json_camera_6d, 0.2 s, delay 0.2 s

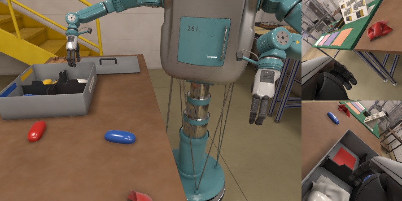R -408 -209 1145, 0 86 51, -3 51 -86, 63, tips 15 8 125, 21 85 126, 4 85 125. L 306 45 624, 0 88 48, 35 -45 82, 34, tips 15 -22 124, 21 -71 125, 4 -71 125. Base. Camera 510, 0 -88 -48
{"right": {"position": [-0.408, -0.209, 1.145], "rotation": [0.999, 0.017, -0.029, -0.034, 0.513, -0.858], "gripper": 0.063, "thumb": [0.015, 0.008, 0.125], "index": [0.021, 0.085, 0.126], "middle": [0.004, 0.085, 0.125]}, "left": {"position": [0.306, 0.045, 0.624], "rotation": [-0.935, -0.169, 0.311, 0.354, -0.447, 0.821], "gripper": 0.034, "thumb": [0.015, -0.022, 0.124], "index": [0.021, -0.071, 0.125], "middle": [0.004, -0.071, 0.125]}, "base": [0.000, 0.000, 0.000]}

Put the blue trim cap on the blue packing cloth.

{"right": {"position": [-0.408, -0.227, 1.133], "rotation": [0.999, 0.014, -0.031, -0.034, 0.511, -0.859], "gripper": 0.063, "thumb": [0.015, 0.008, 0.125], "index": [0.021, 0.086, 0.125], "middle": [0.004, 0.085, 0.125]}, "left": {"position": [0.306, 0.045, 0.624], "rotation": [-0.935, -0.169, 0.311, 0.354, -0.447, 0.821], "gripper": 0.034, "thumb": [0.015, -0.022, 0.124], "index": [0.021, -0.071, 0.125], "middle": [0.004, -0.072, 0.125]}, "base": [0.000, 0.000, 0.000]}
